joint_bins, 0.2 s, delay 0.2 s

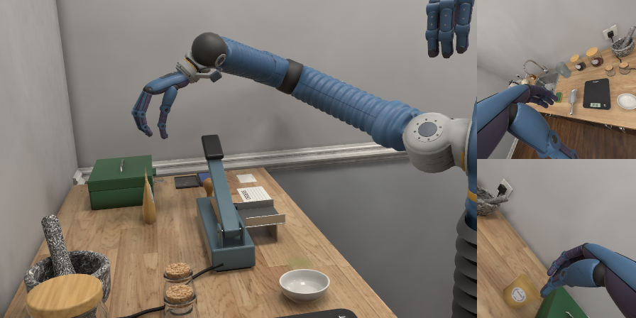R joints 54 114 -27 111 75 -66 48, 532 -769 1131, 18 -16 -97, 80 -55 24, 22, tips 15 23 145, 23 60 142, 6 60 142, -10 61 137. L joints 142 18 -87 91 96 -95 73, 627 -90 1319, 0 0 -100, -100 0 0, 116, tips 15 27 139, 23 -111 142, 6 -111 142, -11 -111 137. Torso joints 219. Camera 1367 68 1346, -79 -57 -24, -57 82 -5

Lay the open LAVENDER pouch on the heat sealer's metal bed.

115 133 124 126 126 145 133 48 128 128 128 128 128 128 128 128 128 128 128 128 128 128 128 128 128 128 128 255 128 128 128 128 128 128 128 128 128 128 128 128 128
